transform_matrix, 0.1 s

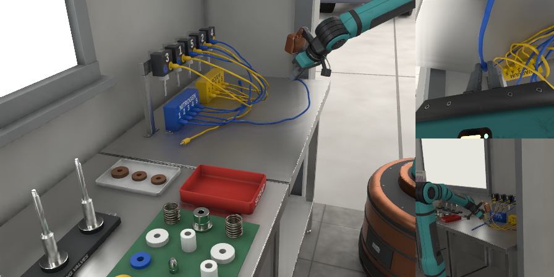R 566 233 903, 60 -23 -76, 35 94 -1, 13. Camera 89 1572 1349, 49 -76 -44, -85 -52 -6
matrix: -0.716 0.351 0.604 0.566 0.264 0.936 -0.232 0.233 -0.647 -0.007 -0.763 0.903; gripper: 0.013

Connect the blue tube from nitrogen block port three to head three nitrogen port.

matrix: -0.755 0.183 0.629 0.546 0.142 0.983 -0.116 0.298 -0.640 0.002 -0.768 0.923; gripper: 0.000
